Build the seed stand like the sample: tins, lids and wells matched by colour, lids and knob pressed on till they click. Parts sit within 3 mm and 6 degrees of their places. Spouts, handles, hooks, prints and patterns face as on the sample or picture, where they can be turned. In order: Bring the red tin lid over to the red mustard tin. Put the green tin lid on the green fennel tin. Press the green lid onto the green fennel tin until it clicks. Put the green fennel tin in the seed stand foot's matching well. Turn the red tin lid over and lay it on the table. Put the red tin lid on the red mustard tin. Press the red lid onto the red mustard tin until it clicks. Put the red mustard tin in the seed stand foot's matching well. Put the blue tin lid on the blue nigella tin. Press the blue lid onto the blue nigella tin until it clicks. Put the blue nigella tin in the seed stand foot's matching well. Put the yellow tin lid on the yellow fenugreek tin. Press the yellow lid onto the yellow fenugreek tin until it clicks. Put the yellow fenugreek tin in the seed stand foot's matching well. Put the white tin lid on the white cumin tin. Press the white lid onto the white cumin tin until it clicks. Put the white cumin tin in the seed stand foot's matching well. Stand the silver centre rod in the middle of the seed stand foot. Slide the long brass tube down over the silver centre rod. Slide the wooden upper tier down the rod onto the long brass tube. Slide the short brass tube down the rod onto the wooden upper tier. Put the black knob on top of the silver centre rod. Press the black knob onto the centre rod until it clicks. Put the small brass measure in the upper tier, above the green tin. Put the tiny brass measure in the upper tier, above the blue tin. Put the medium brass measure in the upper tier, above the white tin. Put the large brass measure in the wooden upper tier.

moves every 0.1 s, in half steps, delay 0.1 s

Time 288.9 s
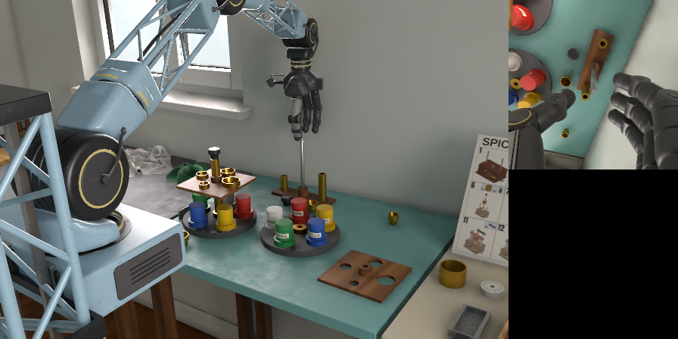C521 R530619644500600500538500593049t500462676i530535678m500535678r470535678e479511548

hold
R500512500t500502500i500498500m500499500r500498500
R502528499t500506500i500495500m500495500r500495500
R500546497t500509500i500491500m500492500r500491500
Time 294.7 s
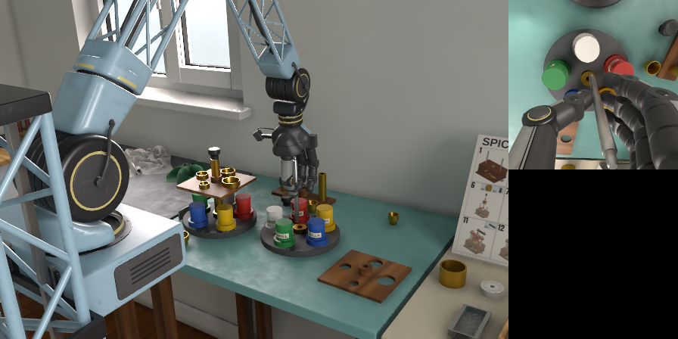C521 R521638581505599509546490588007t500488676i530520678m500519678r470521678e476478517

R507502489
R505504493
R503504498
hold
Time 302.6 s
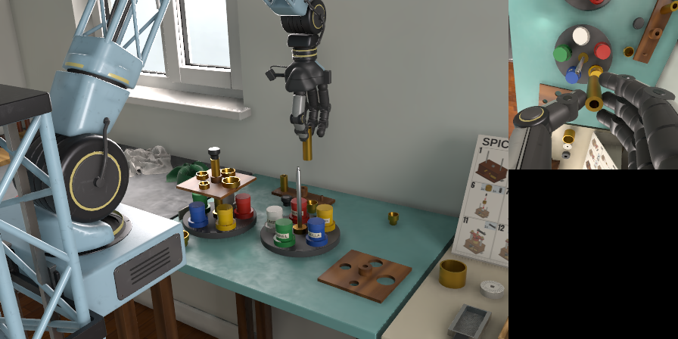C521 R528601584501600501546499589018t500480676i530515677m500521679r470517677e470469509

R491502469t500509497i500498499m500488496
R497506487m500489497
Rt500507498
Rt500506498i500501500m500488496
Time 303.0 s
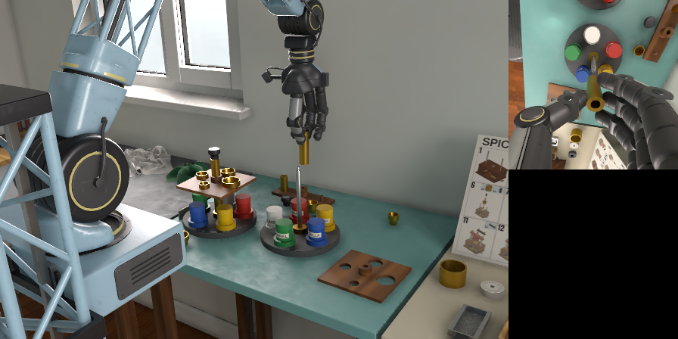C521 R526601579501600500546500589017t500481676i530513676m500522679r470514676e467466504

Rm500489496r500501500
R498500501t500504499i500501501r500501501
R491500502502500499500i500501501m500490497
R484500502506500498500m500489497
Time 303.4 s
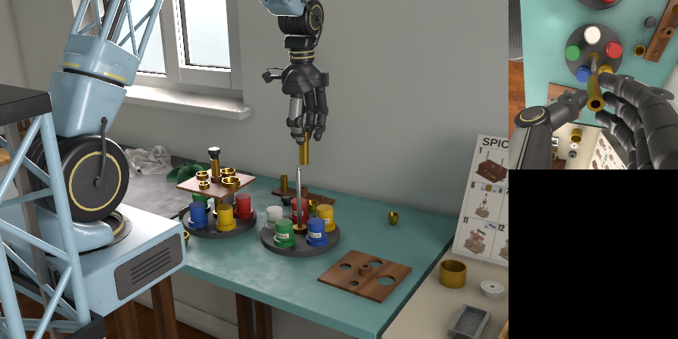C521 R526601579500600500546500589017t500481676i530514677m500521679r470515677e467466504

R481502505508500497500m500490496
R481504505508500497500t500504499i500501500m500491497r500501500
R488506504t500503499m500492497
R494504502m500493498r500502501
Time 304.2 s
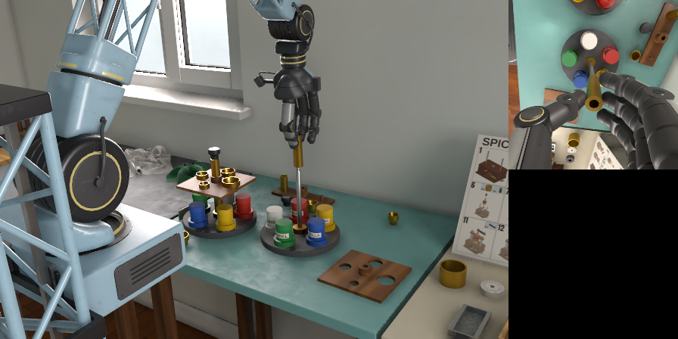C521 R522604580503600505546494589018t500479677i530516678m500521679r470517678e465465503

R500524500
R500528500
R500546500t500503499i500501500m500494498
R500564500
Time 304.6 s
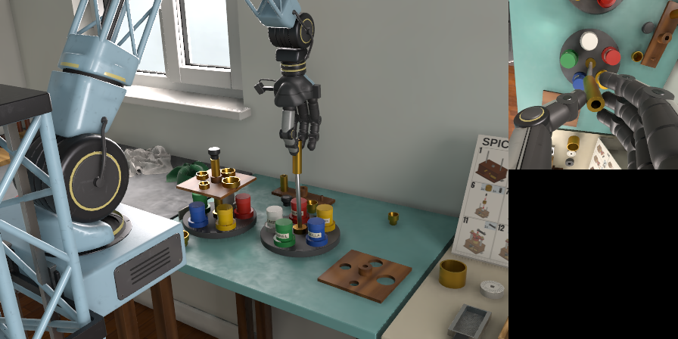C521 R522611580503600505546495589018t500479677i530516678m500521679r470517678e467467506

R500580500
R499588498
R499592498t500504498i500499499m500494498
R500590500t500505498m500493498
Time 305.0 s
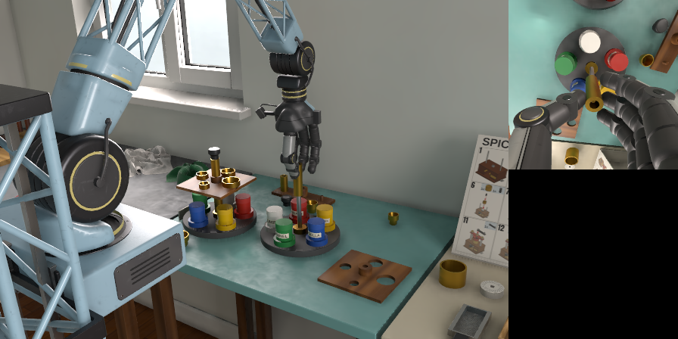C521 R522626580503600505546495589018t500479677i530517678m500520679r470517678e472472511

R500582500r500500499
R500570500t500507498i500499500r500499499
R500550500t500508497i500499500m500492498r500498499
R499532498t500509497i500498500
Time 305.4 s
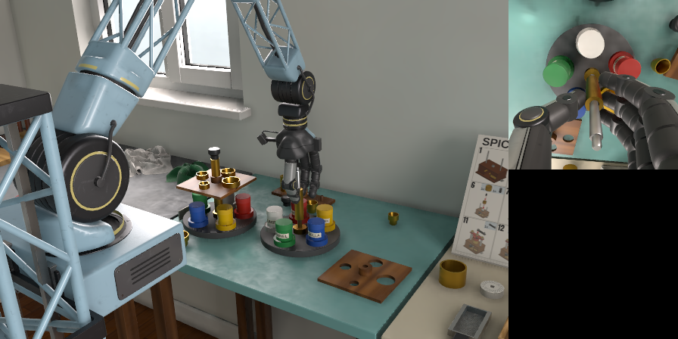C521 R522643580503600505546495589018t500479676i530516677m500520679r470517677e479482521

R502520499m500491497
R500516497
R500510500t500506498m500492498
Rt500505498i500501500
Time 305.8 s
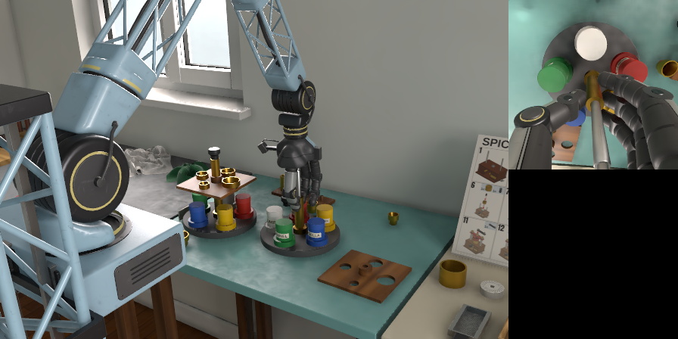C521 R522647580503600505546494589017t500480676i530514677m500521679r470516677e480483522

R500498500r500501500
Rt500504498
Rt500504499m500493498
Ri500501500
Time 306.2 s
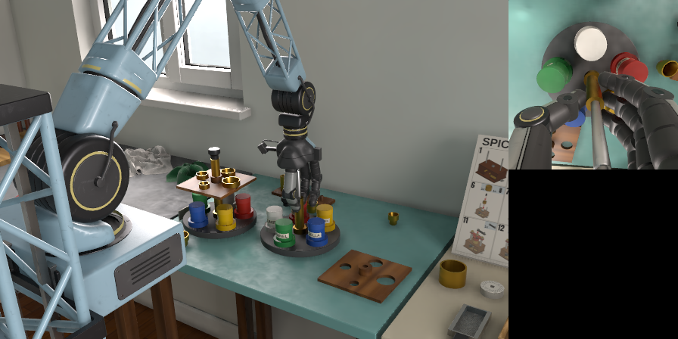C521 R522647580503600505546494589018t500480676i530515677m500521679r470516677e480484522

Rt500502499m500496499
R500500500t500501500i500499500m500501500
Rt500500499i500501500
Rt500499500m500501500r500501500
R502494499i500502500m500501500r500502500
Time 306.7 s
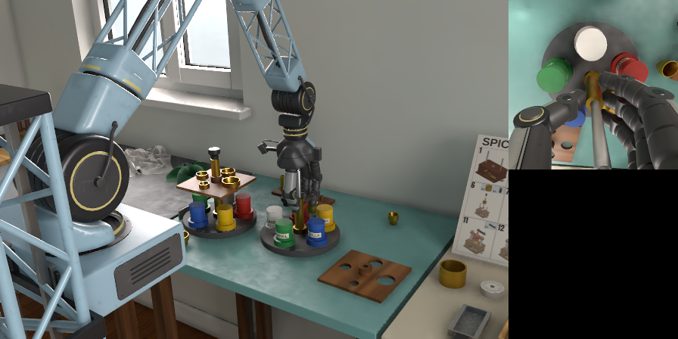C521 R522647580503600505546494589020t500479676i530515677m500522679r470516677e480484522

R509486498t500498500i500502500
R529480495t500495500i500505500m500505500r500505500
R557480491t500492499i500510500m500506499r500509500
R583490480t500490500i500513501m500509499r500513501
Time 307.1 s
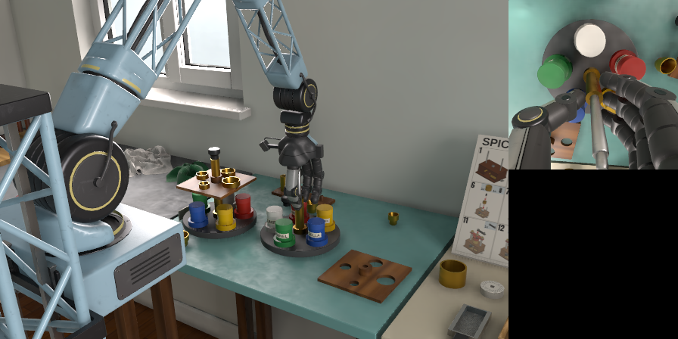C521 R525644580503600505546494589023t500477676i530518677m500524679r470519677e481483521

R604502466498500501500t500489500i500514501m500510499r500514501
R608514450t500490500i500511501
R602524435498500501500
R585532417497500500500r500503500
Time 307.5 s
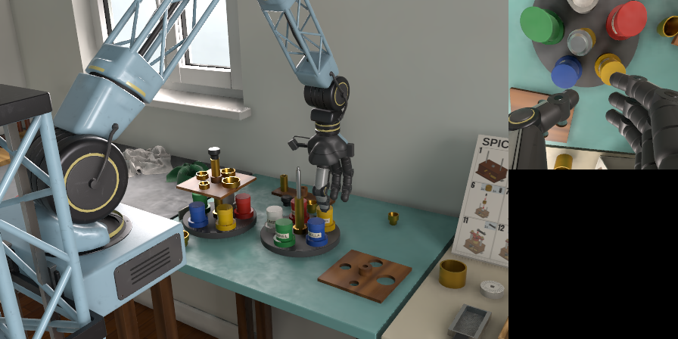C521 R544644573502600504546496589045t500466676i530532678m500534678r470533678e491487516

R564538403496500501500
R542540392
R521540384498500501500
R502538386498500501500
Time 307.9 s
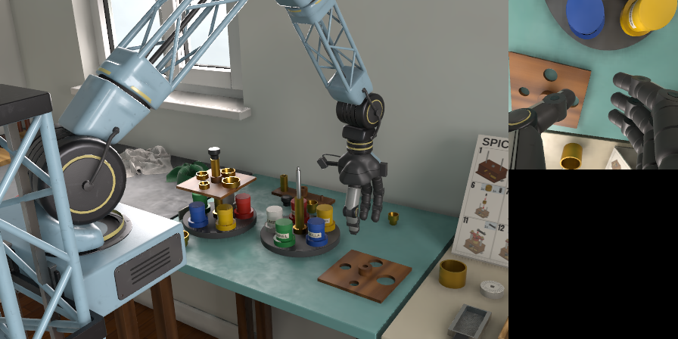C521 R558652554501600502546498589050t500462676i530535678m500536678r470535678e502491508

R492536399497500502500
R488532423
R489526450
R493516475
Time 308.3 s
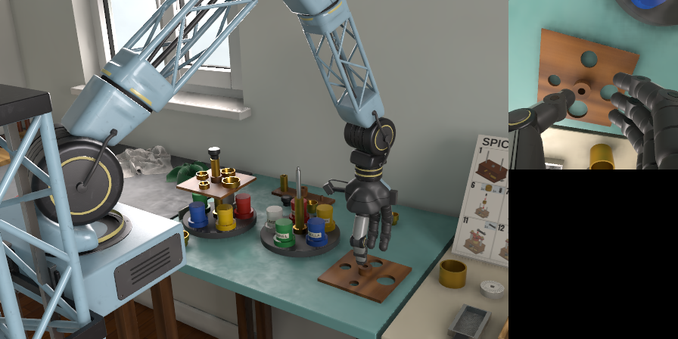C521 R557659533500600501546499589050t500462676i530535678m500536678r470536678e508491500

hold
hold
hold
R500516500t500502500i500498500m500498500r500499500
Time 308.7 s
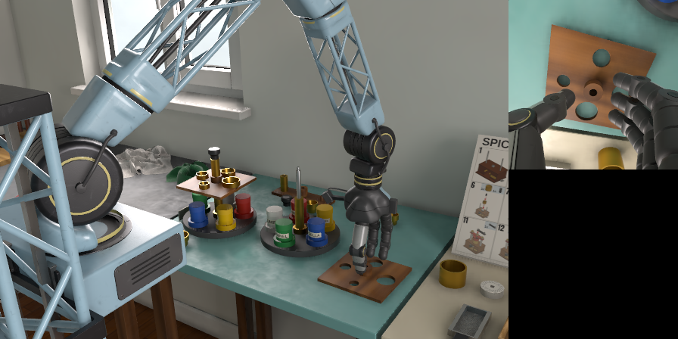C521 R556661530500600500546500589050t500462676i530535678m500536678r470536678e509492499

R500530500t500506500i500494500m500494500r500495500
R500530500t500509500i500491500m500491500r500492500
R500516500t500511500i500489500m500489500r500489500
R500506500499500498500t500501500i500499500m500499500r500499500
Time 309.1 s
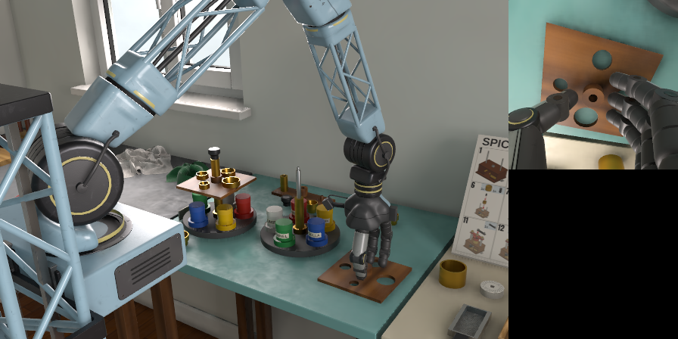C521 R557666530500600500546500589039t500468676i530529678m500530678r470530678e511495500

Rt500510497i500495498m500495498r500496499
Rt500521492i500489496m500489496r500490497
Rt500533486i500481494m500481494r500482495
Rt500530486i500483495m500481494r500483495
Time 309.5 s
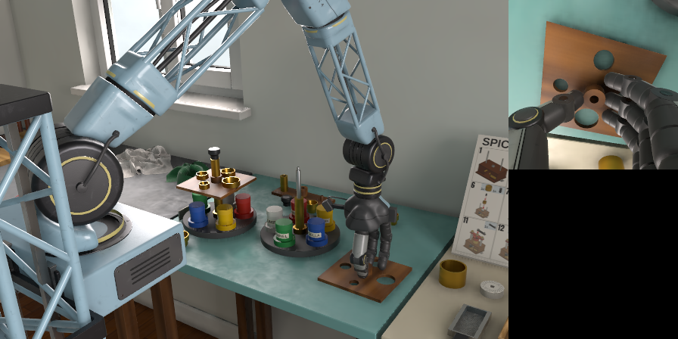C521 R557667530500600500546500589025t500477674i530520676m500526677r470522676e511495501

Rt500525488m500477493
Rt500520491i500496499m500478494r500496499
R500500500t500514495i500501502m500479496r500501502
R500488500t500510497i500504503m500481496r500504503
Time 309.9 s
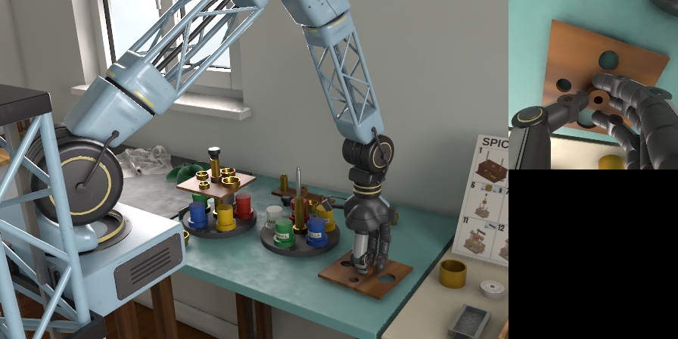C521 R557666530501600500546500589024t500483673i530507672m500530678r470509673e511495501

R498472501498498501500t500507498i500506503m500483497r500506503
R497446505498496501500t500503499i500506502m500485497r500506502
R493420511500490500500t500501500i500507502m500487497r500506502
R488396520500482500500t500499501i500506502m500489497r500506502
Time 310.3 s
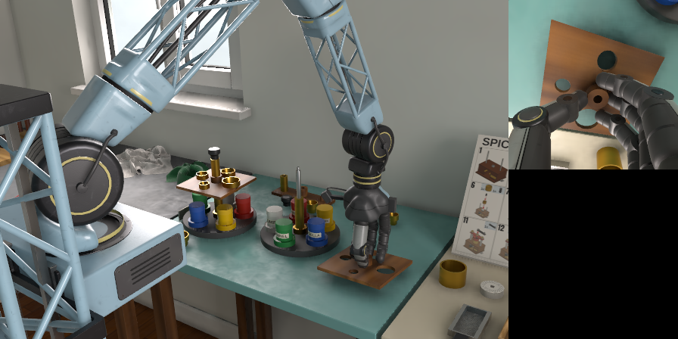C521 R556659531500600500544500590025t500480674i530513675m500529679r470515676e508491499

R478386527498474501500t500499500i500505501r500505501
R471388541498464501500t500499500i500504501m500492498r500504501
R467392552501456502500r500503500
R462400558501450502500m500493498
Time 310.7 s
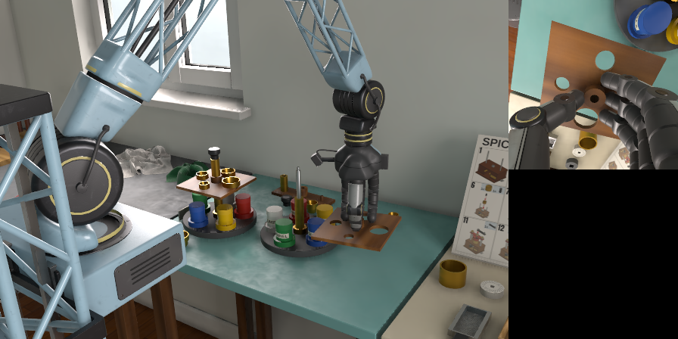C521 R551636538501600500524500597026t500476676i530519677m500525679r470521677e496478494

R459410561498444501500t500505498i500499500m500492497r500499499
R455426566498442501500t500508497i500498499m500491497r500498499
R455438566498442501500t500510497i500497499r500497499
R457450565500442500500m500490497
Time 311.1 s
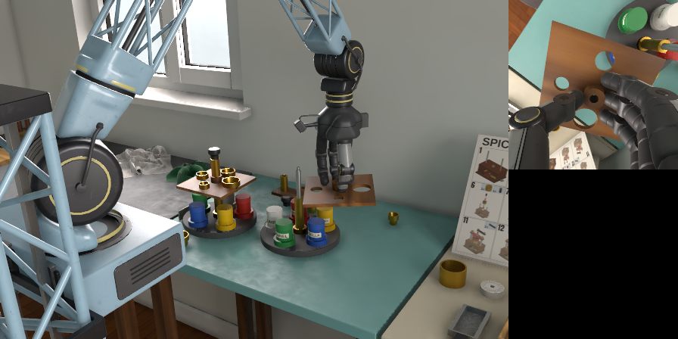C521 R543619551500600500485500599025t500476675i530518677m500525678r470520677e487470490

R457458565501442502500t500510497i500498500r500497500
R455468566500442503500i500498500m500488497
R458474566500442500500t500507498i500499500m500489497r500499500
R455484566500442500500t500506498m500490497r500501500
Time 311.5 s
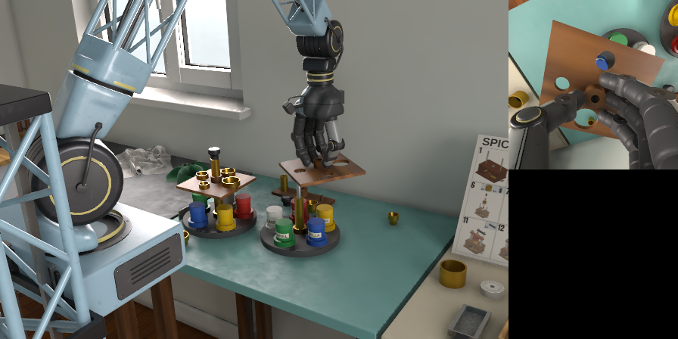C521 R534611564500600499445500584025t500478675i530516676m500526679r470518676e484468490

R454492564500444500500t500503499i500502500m500491497
R460504559501448502500t500502500i500502501r500502501
R467512552501454502500t500501500i500503501m500492498r500502501
R476516537501468502500m500491498
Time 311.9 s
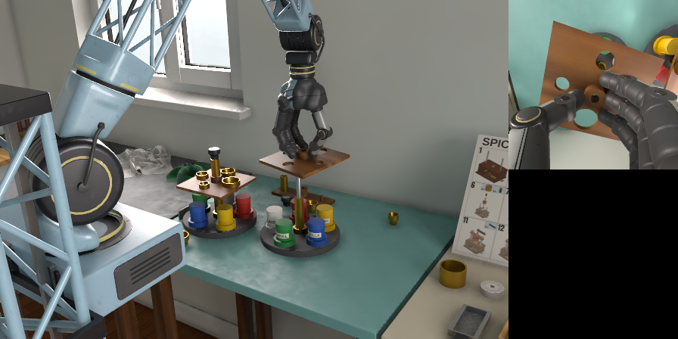C521 R525610577500600500418500557026t500476676i530517677m500526679r470519677e484470494

R486516521500482500500t500503499m500493498
R493510508t500503499r500501500
Rm500494498
Rt500503499r500501500
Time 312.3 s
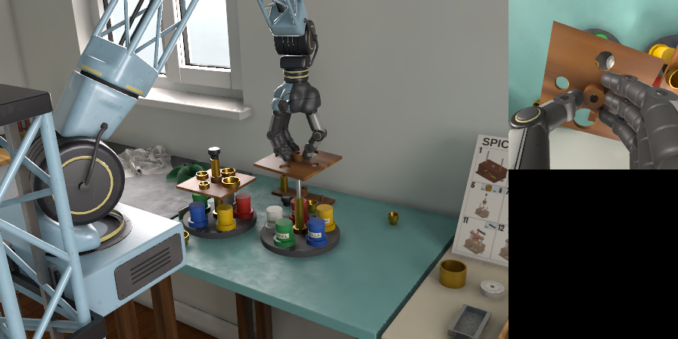C521 R523613581500600499411500546026t500475676i530519677m500525679r470520677e487473497

hold
R500500500500498500500
R501500502494492502500t500504499
R501502502490488503500m500493498
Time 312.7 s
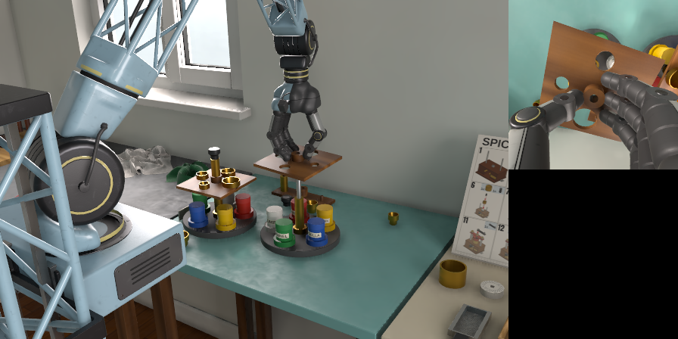C521 R522613581500600499411500545026t500475676i530519677m500525679r470521677e487473497

R502506503491490502500
R501506502
R499504498
R499508498
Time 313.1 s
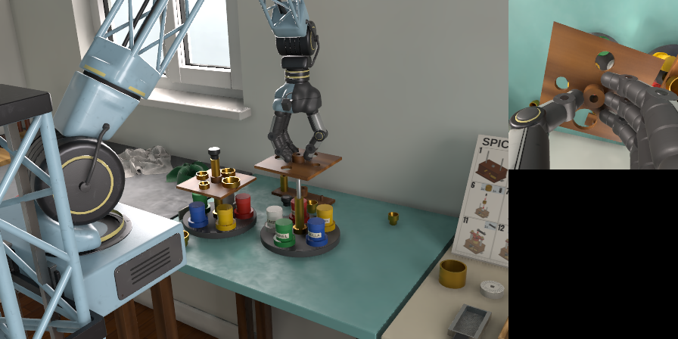C521 R523614581499600495409501540026t500475676i530519677m500525679r470521677e489475500

R500514500
R500518500
R500520500
R499524498
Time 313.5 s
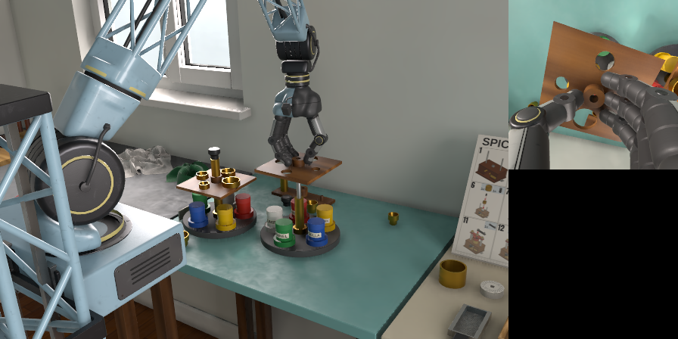C521 R523617581499600495409501540026t500475676i530519677m500525679r470521677e489476501

R500538500
R500554500
R502580499t500507498i500500501m500495500r500499500
R500602497t500512496i500499500m500494500r500498499
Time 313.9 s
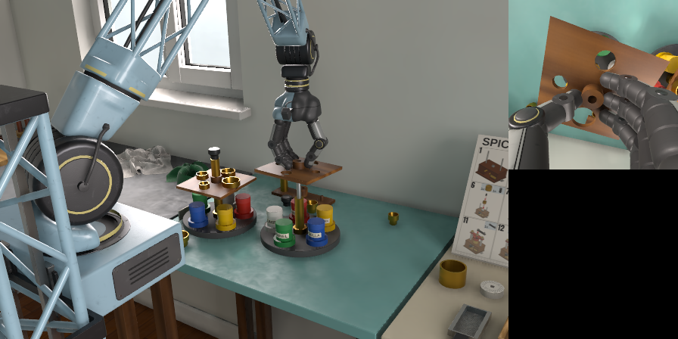C521 R523619582499600495409502540026t500473676i530517676m500523676r470520677e491478502

R506504508t500517495i500496500m500491500r500495499
Rt500518495
R502506503t500515495m500489498
Rt500513495
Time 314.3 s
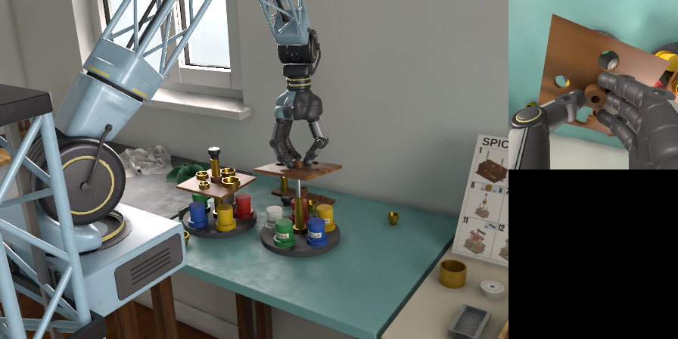C521 R523619583498600494409501540024t500479675i530514676m500526679r470516676e491478502

Ri500499500m500486497r500498500
R502506499
hold
R500502500
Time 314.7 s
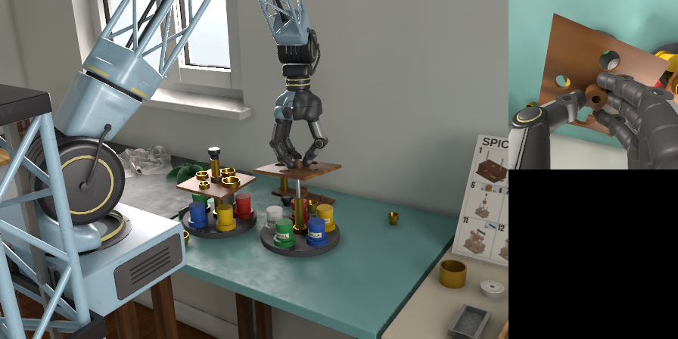C521 R523619582499600494409501540024t500479674i530513676m500527679r470514676e491478502

R500500500
Rt500512496i500499500m500485496
R500498497502500499500t500506499i500502501m500488497r500503501
R501496494507498499500t500504499i500503501m500489497r500504501
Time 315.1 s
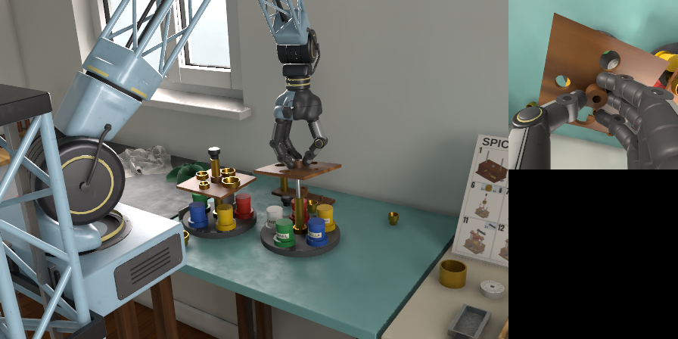C521 R523619582499600495409501540024t500480674i530513676m500528679r470514676e491478502

R501494494510496500500t500502499i500504501r500505501
R501494494512496498500t500501500i500504501m500491498r500504501
R500496497512498498500t500501500r500503501
R499498496510498500500i500503501m500492498
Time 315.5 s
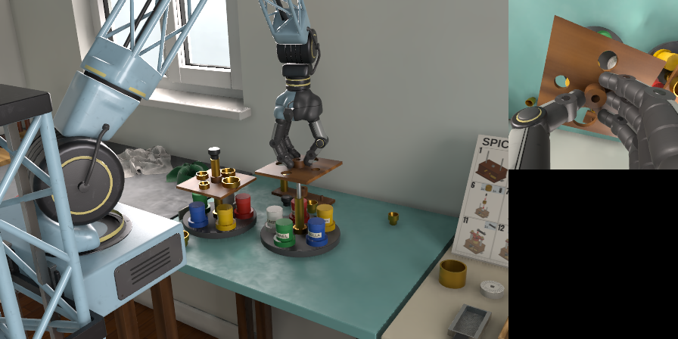C521 R523618581500600501408499538025t500477676i530517677m500526679r470519677e490476499

R501496494510498500500t500502500m500494499r500502501
R502498493510496500500t500502499
R499498496508498501500t500502499
R500500497t500502499
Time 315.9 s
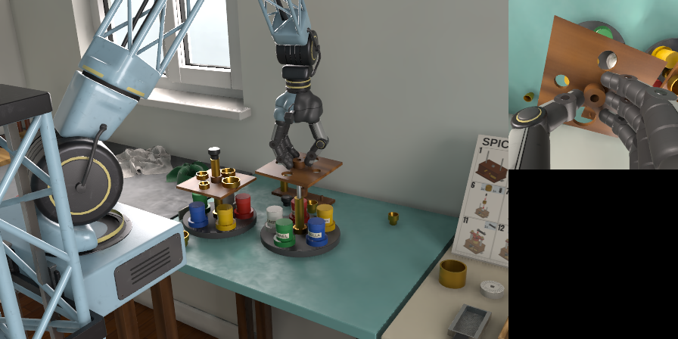C521 R523617581500600508407497536026t500476676i530519678m500526680r470521678e490474494

hold
Rr500501500
Ri500501500
R500498500499500498500t500502499
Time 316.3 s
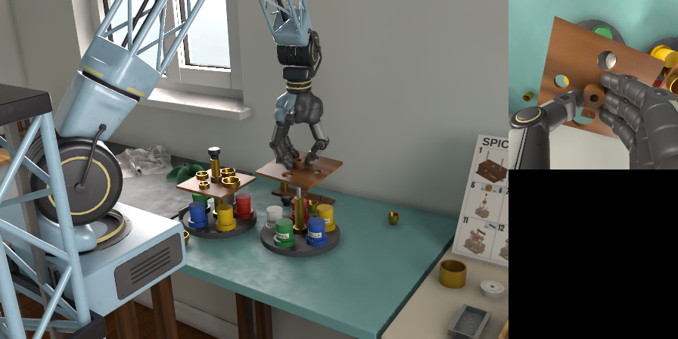C521 R523618581500600509407496537026t500475676i530519678m500525680r470521678e490473493

R498498501496500501500
R497496502493500501500
R498498501493500501500
R498498501493500501500
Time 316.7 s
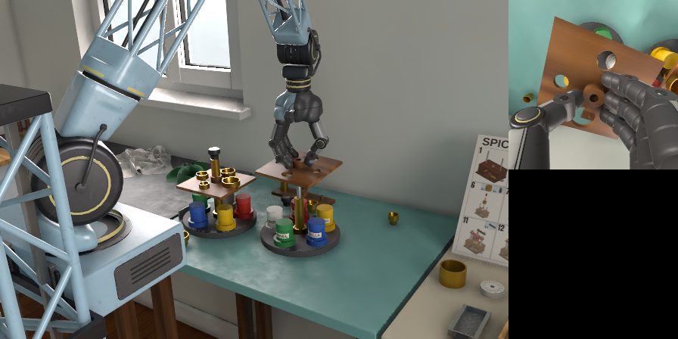C521 R523617581499600506407497537026t500475676i530520678m500525680r470521678e490474494

R498498501491500502500
hold
R498500501
hold
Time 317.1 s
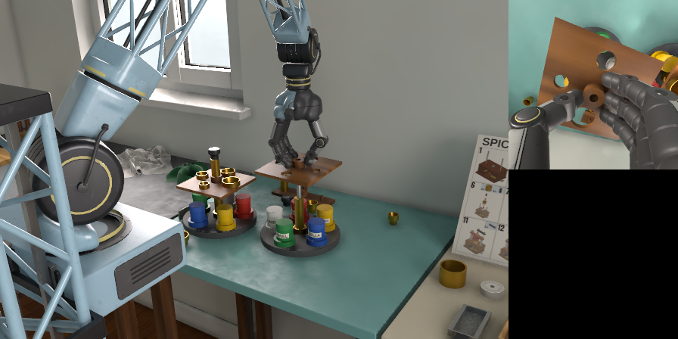C521 R523617581498600501407498537026t500475676i530520678m500525680r470521678e490475497

hold
hold
hold
R498502501
R498504501
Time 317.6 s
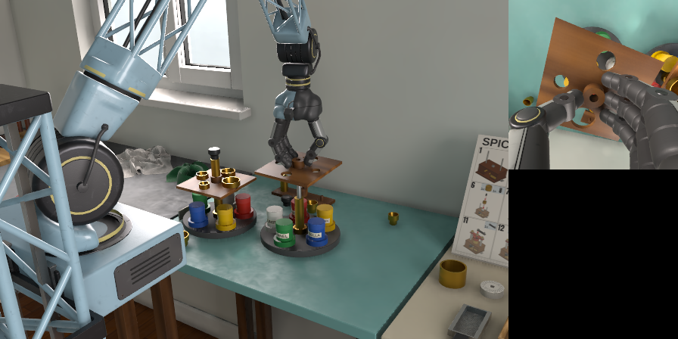C521 R523617581499600501407498537026t500475676i530520678m500525680r470521678e490475497

R500506500
R502508499
R500510500
Rm500496499
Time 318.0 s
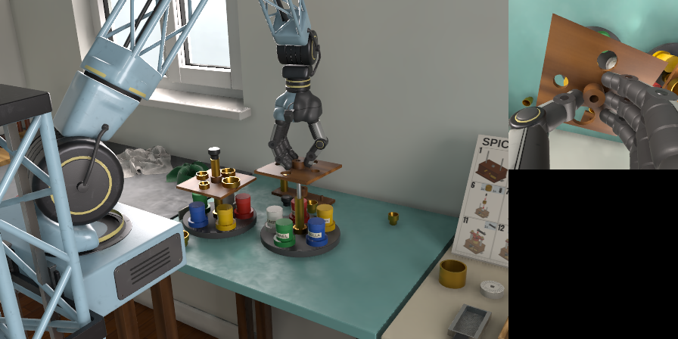C521 R523618581499600502407498537026t500475676i530520678m500525679r470521678e491476498

R499508498t500503499
Rt500504499i500499500m500495498r500499499
Rt500505499
R500506500t500506499i500498500r500498500
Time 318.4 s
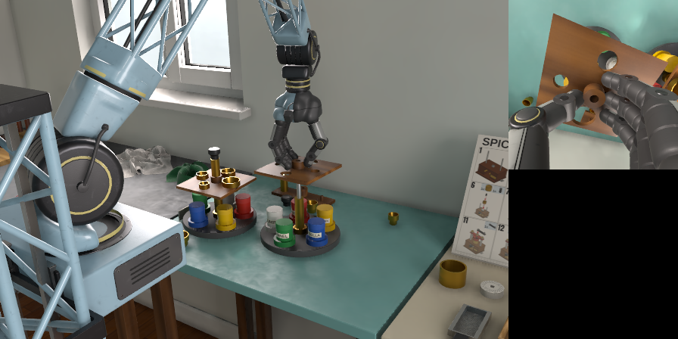C521 R523618581499600502407498537026t500476676i530519678m500525679r470521678e491475498

R500500500t500507499m500494499r500498500
R499494498m500493499
R498492497r500499500
R499492496t500503499r500501500
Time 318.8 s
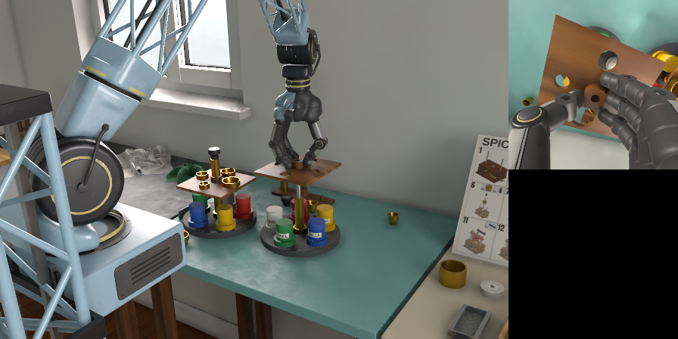C521 R523618581499600501407498537025t500477676i530518678m500526680r470519678e491475497

Ri500501500m500493498
R499498498t500502499
Rt500502499r500501500
Rt500502499i500501500m500494498r500501500
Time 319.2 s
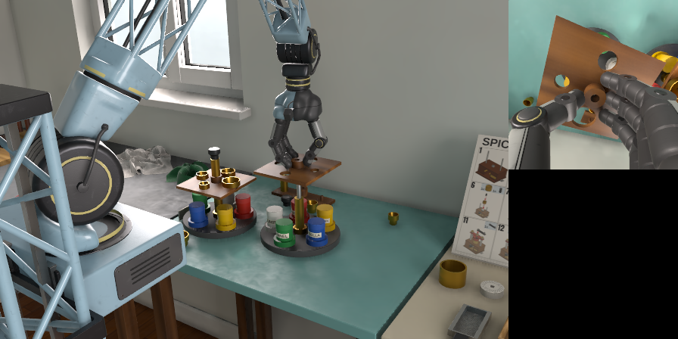C521 R522617581499600502407498537026t500477676i530518678m500526680r470520678e490475497

Rt500502499
R502500499
Rt500502499r500501500
R502504499
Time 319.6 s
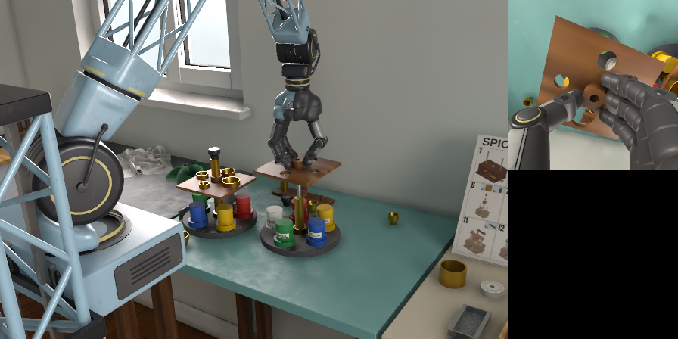C521 R523617580499600502407498537026t500476676i530519678m500525679r470521678e490475497

R500506500
R500508500
R500508500t500504499
R500508500r500499500
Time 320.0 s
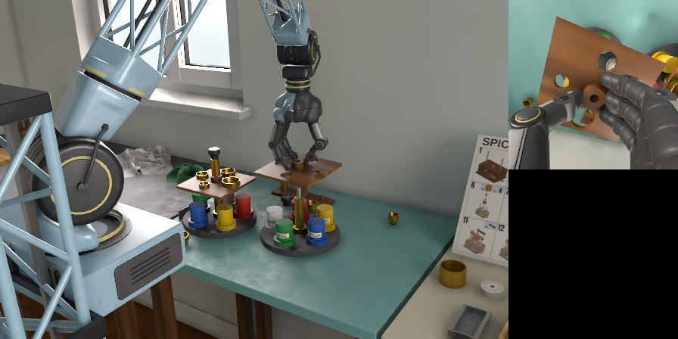C521 R523618581499600502407498537026t500475676i530519678m500525679r470521678e491475497

Rt500505499i500499500
Rt500506499
hold
Rt500505499
R499510498t500503499
R499512498i500501500
R499514498t500502499
R499516498r500501500
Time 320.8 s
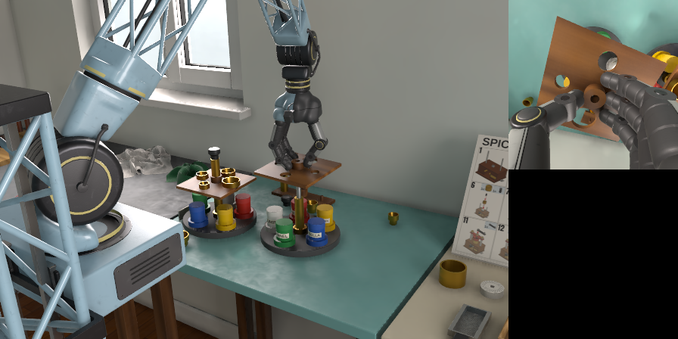C521 R523619581499600502407498537026t500477676i530518678m500526679r470521678e491475497

R499518498
Rt500505499i500499500m500493499r500499500
R500518497t500508498i500497499m500492498r500498499
Rt500510497i500496499m500491498r500496499
hold
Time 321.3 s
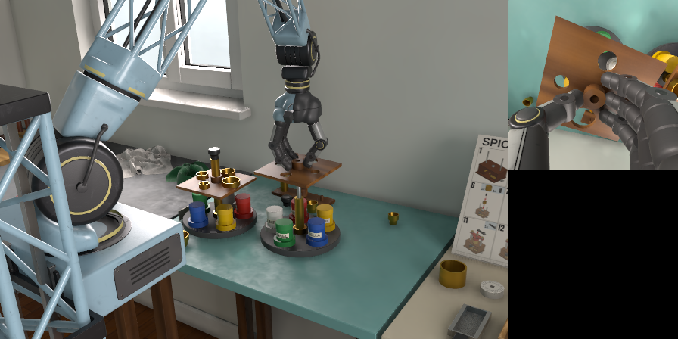C521 R523619581499600502407498537026t500476675i530518678m500525678r470520677e491475497

R499518498t500509498r500498500
R499516498t500508498
R499508498t500507499i500501500m500491499r500501500
R499498498t500506499
R499488498t500505499i500502500m500491499r500502500
